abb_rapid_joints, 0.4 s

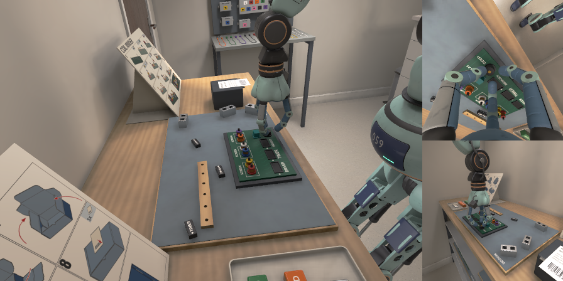R joints 4 21 121 1 30 -115, 396 -32 57, 0 0 -100, -35 94 0, 27, tips 0 -21 147, 19 10 147, -19 11 147. Torso joints 289. Base. Camera 567 591 417, -1 -85 -52, -99 7 -9
MoveAbsJ [4.2,21.3,121.5,0.5,30.2,-115.2], vmax, fine, tool0;
g_MoveTo 26.9;
Set_thumb [0.0,-21.2,146.8];
Set_index [18.8,10.5,146.8];
Set_middle [-18.7,10.6,146.7];
Set_torso [289.4];
Set_base [0.0,0.0,0.0];

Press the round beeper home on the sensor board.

MoveAbsJ [2.8,22.3,122.5,1.2,28.4,-114.3], vmax, fine, tool0;
g_MoveTo 26.7;
Set_index [19.1,10.5,146.9];
Set_middle [-18.7,10.5,146.8];
Set_base [-0.1,0.0,0.0];
